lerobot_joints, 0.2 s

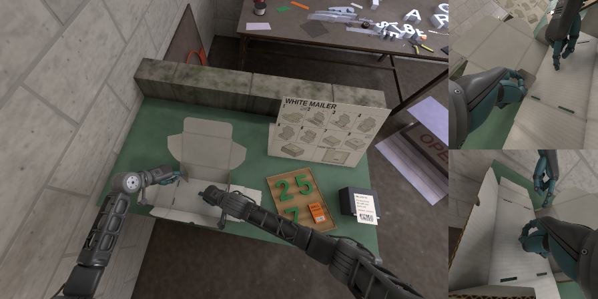R joints 12 20 -62 91 12 -44 15, 361 34 871, -2 -1 -100, 68 74 -2, 0, tips 33 78 95, 29 111 121, 6 40 64, -10 38 59. L joints -1 25 -14 92 51 -58 -50, 454 214 918, 0 0 -100, -58 81 0, 0, tips 33 -78 95, 31 -111 121, 6 -40 64, -10 -38 59. Torso joints 596. Base. Head -5 66. Camera 220 -5 1737, 41 -4 -91, -9 -100 0
{"right_j1.pos": 11.7, "right_j2.pos": 20.2, "right_j3.pos": -62.2, "right_j4.pos": 90.6, "right_j5.pos": 11.6, "right_j6.pos": -43.6, "right_j7.pos": 15.2, "right_grip.pos": 0, "right_thumb_x.pos": 32.9, "right_thumb_y.pos": 77.9, "right_thumb_z.pos": 94.9, "right_index_x.pos": 28.6, "right_index_y.pos": 110.7, "right_index_z.pos": 121.1, "right_middle_x.pos": 5.7, "right_middle_y.pos": 40.1, "right_middle_z.pos": 63.5, "right_ring_x.pos": -10.1, "right_ring_y.pos": 37.9, "right_ring_z.pos": 58.7, "left_j1.pos": -1.3, "left_j2.pos": 24.8, "left_j3.pos": -13.8, "left_j4.pos": 92.3, "left_j5.pos": 51.4, "left_j6.pos": -58.3, "left_j7.pos": -49.9, "left_grip.pos": 0, "left_thumb_x.pos": 32.6, "left_thumb_y.pos": -78.3, "left_thumb_z.pos": 94.7, "left_index_x.pos": 30.6, "left_index_y.pos": -110.7, "left_index_z.pos": 120.9, "left_middle_x.pos": 5.6, "left_middle_y.pos": -40.1, "left_middle_z.pos": 63.6, "left_ring_x.pos": -9.8, "left_ring_y.pos": -37.6, "left_ring_z.pos": 58.7, "t1.pos": 595.7, "forward.pos": 0.0, "left.pos": 0.0, "turn_left.pos": 0.0, "pan.pos": -5.1, "tilt.pos": 66.0}

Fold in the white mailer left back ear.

{"right_j1.pos": 12.3, "right_j2.pos": 19.0, "right_j3.pos": -62.7, "right_j4.pos": 88.6, "right_j5.pos": 11.6, "right_j6.pos": -46.3, "right_j7.pos": 15.1, "right_grip.pos": 0, "right_thumb_x.pos": 32.9, "right_thumb_y.pos": 77.7, "right_thumb_z.pos": 94.3, "right_index_x.pos": 26.9, "right_index_y.pos": 103.0, "right_index_z.pos": 123.9, "right_middle_x.pos": 5.7, "right_middle_y.pos": 40.1, "right_middle_z.pos": 63.5, "right_ring_x.pos": -10.1, "right_ring_y.pos": 37.4, "right_ring_z.pos": 59.1, "left_j1.pos": -5.1, "left_j2.pos": 21.1, "left_j3.pos": -13.2, "left_j4.pos": 95.0, "left_j5.pos": 41.9, "left_j6.pos": -54.3, "left_j7.pos": -39.4, "left_grip.pos": 0, "left_thumb_x.pos": 32.7, "left_thumb_y.pos": -78.3, "left_thumb_z.pos": 94.8, "left_index_x.pos": 28.4, "left_index_y.pos": -111.3, "left_index_z.pos": 120.9, "left_middle_x.pos": 5.7, "left_middle_y.pos": -40.2, "left_middle_z.pos": 63.5, "left_ring_x.pos": -9.8, "left_ring_y.pos": -37.6, "left_ring_z.pos": 58.6, "t1.pos": 594.9, "forward.pos": -0.1, "left.pos": -0.2, "turn_left.pos": 0.0, "pan.pos": -5.1, "tilt.pos": 66.0}
